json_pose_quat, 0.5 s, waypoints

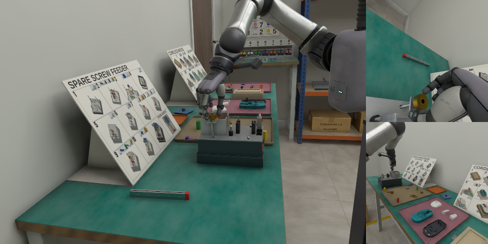R 489 45 144, -1 -1 -100, 81 58 -1, 19, tips 13 17 104, 12 61 105, 5 36 62, -8 34 56. Base. Camera 614 802 369, -6 -95 -30, -99 8 -6
{"arm": {"position": [0.489, 0.045, 0.144], "rotation": [0.002, -0.458, -0.889, 0.007], "gripper": 0.019, "thumb": [0.013, 0.017, 0.104], "index": [0.012, 0.061, 0.105], "middle": [0.005, 0.036, 0.062], "ring": [-0.008, 0.034, 0.056]}, "base": [0.000, 0.000, 0.000]}

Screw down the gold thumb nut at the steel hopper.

{"arm": {"position": [0.492, 0.042, 0.144], "rotation": [-0.001, 0.055, -0.998, 0.001], "middle": [0.005, 0.037, 0.062]}}
